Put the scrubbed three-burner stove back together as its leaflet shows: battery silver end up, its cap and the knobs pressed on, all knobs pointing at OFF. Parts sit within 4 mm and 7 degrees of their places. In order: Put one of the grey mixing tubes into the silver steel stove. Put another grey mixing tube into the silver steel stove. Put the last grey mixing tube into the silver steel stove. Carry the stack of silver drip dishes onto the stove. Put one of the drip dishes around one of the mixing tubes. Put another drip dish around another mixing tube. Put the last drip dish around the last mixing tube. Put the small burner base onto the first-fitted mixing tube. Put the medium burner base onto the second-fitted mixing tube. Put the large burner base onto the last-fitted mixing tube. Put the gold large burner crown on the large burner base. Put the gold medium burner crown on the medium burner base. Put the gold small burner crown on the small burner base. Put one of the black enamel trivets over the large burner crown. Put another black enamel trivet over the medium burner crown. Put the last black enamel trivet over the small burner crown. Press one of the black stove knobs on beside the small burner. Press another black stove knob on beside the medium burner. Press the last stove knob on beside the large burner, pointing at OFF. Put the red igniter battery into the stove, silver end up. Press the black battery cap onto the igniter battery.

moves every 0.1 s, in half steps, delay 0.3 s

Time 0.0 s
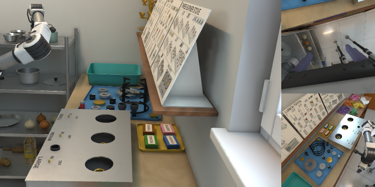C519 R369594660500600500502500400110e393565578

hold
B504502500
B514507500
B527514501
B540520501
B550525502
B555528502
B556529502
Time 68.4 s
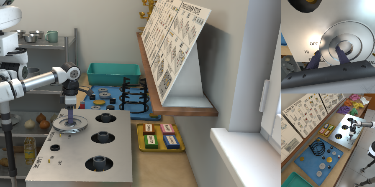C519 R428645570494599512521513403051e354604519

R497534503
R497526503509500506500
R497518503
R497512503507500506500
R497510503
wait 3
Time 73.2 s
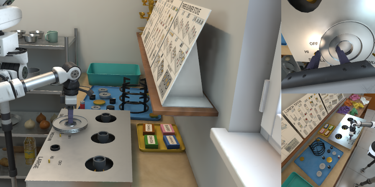C519 R428645570493599512521513403051e355603519

hold
R497534503
R497526503508500508500
R497518503507500506500
R497512503
hold
R498510501
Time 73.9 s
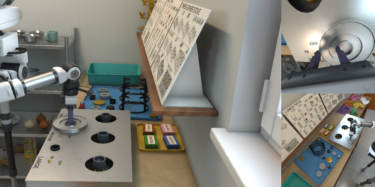C519 R428645570493599512521513403051e355604519

hold
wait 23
R497512503504502507500
hold
hold
hold
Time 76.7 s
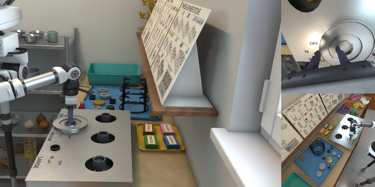C519 R428645570493599512522513403051e355603519

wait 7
R497516503507500506500
R497522503509500506500
R495528503
R495534503511500507500
R495538505
R495540505510500509500
hold
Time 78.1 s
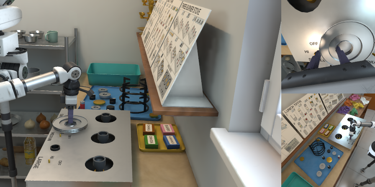C519 R428645570492599512521513403051e355603519

hold
R495534503
R497526503508500508500
R497518503
R497512503507500506500
hold
R498510501
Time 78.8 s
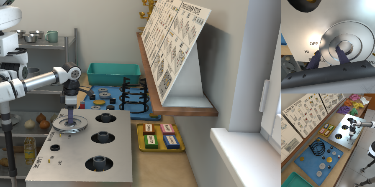C519 R428645570493599512521513403051e355603519

hold
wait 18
R498512501506500508500
hold
hold
hold
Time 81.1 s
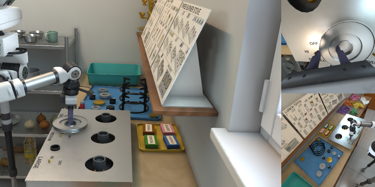C519 R428645570492599512521513403051e355603519

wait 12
R497518503
R497522503509502506500
R495528503
R495534503510500509500e497516497
R495538505e496520501
R495540505
hold
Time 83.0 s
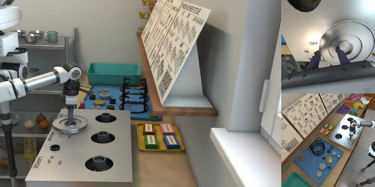C519 R428645570492599512521513403051e356603519

hold
R495534503
R495526503508500508500
R497518503
R497512503507500506500
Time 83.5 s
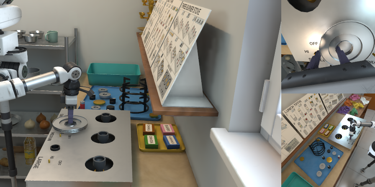C519 R428645570492599512521513403051e356602519

hold
R498510501
hold
hold
hold
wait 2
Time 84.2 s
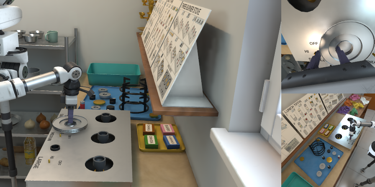C519 R428645570491599512522513403051e356602519

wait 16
R497512503506502508500
hold
hold
hold
hold
hold
hold
hold
R496512501507500506500
hold
hold
hold
hold
hold
R497516503
R497522503509502506500
R497528503510502509500
R495534503
R495538505
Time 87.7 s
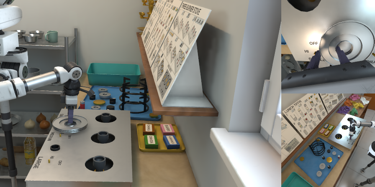C519 R427645570490599511522513403051e356602519

R495540505
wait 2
R495534503
R497526503
R497518503509502506500
R497512503507502506500
hold
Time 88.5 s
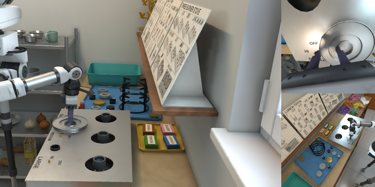C519 R427645570490599512522513403051e356602519

R498510501
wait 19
R496512501506500508500
hold
hold
hold
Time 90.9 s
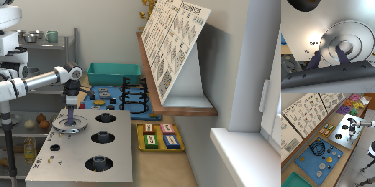C519 R428645570490599512521514403051e356602519

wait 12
R497516503
R497522503508502508500
R495528503
R495534503510502509500
R495538505
R495540505
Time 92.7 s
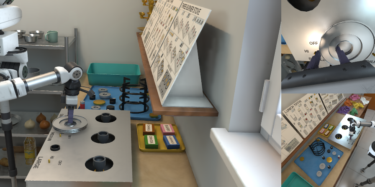C519 R427645570489599511522514403051e356602519

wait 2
R495534505
R497526503
R497518503509502506500
R497512503507502506500
hold
R497510503
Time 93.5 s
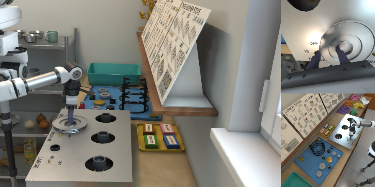C519 R427645570489599512522514403051e357602519

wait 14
R496510501506500508500
hold
hold
R497512503
hold
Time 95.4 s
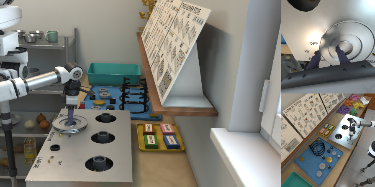C519 R427645570489599512521514403051e357602519

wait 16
R495516503
R495522503508500508500
R495528503510500509500
R495534505
R495538505
R495540505512502509500
hold
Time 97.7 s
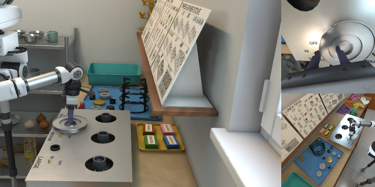C519 R427645570488599511521514403051e357602519

hold
R495534505510502509500
R495526503
R495518503509500506500
R497512503507500506500
R497510503
hold
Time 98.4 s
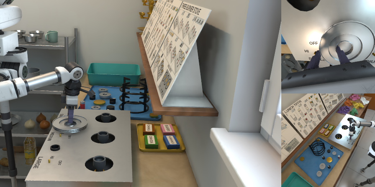C519 R427645570488599511521514403051e357602519

hold
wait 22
R497510503506500508500
hold
hold
hold
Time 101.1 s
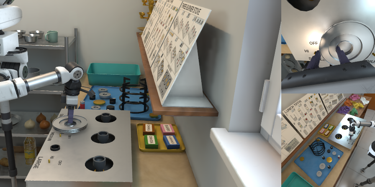C519 R427645570488599511521514403051e357602519

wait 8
R495516503
R495522503509502506500
R495528505511502507500
R495534505
R495538505512502509500
R495540505
hold
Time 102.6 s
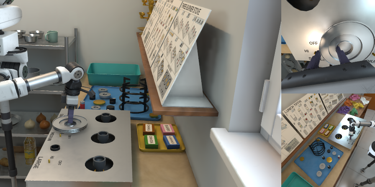C519 R427645570487599511521514403051e358601519

hold
R495534505510502509500
R495526503
R495518503509500506500
R495512503507500506500
R495510503
hold
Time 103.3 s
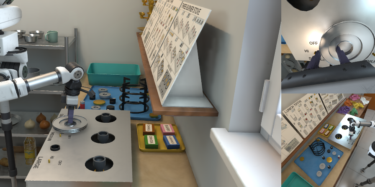C519 R427645570488599511521514403051e358602519

hold
hold
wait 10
R497510503506502508500
hold
hold
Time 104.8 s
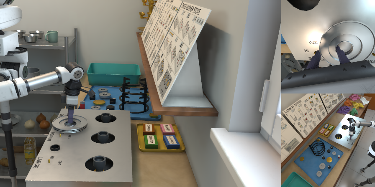C519 R427645570487599511522514403051e357602519

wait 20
R495516503
R495522503508500508500
R495528503510500509500
R495534505
R495538505512502509500
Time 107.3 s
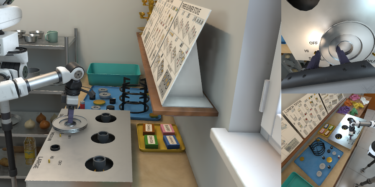C519 R427645570487598511521514403051e358601519

R495540505
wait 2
R495534505510502509500
R495526503
R495518503509502506500
R495512503
R495510503507500506500
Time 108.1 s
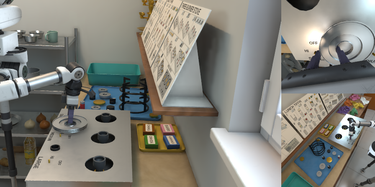C519 R427645570486598511521514403051e358601519

hold
hold
R497510503507502506500
hold
hold
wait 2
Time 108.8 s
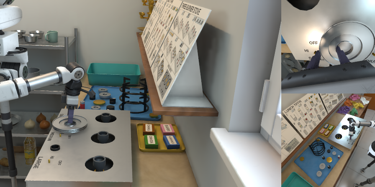C519 R427645570486598511521514403051e358601519

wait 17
R496510501506500508500
hold
hold
hold
hold
hold
hold
hold
hold
hold
hold
hold
R497516503509502506500
R495522503
R495528503510502509500
R495534505
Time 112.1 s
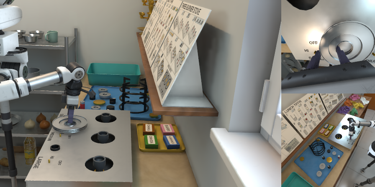C519 R427644570485598511522514403051e358601519

R495538505
R495540505512502509500
hold
hold
R495534505510502509500
R495526503509502506500
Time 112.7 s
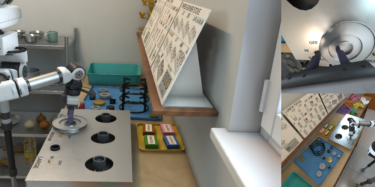C519 R427645570485598511522514403051e359601519

R497518503
R497512503507502506500
hold
R498510501
hold
hold
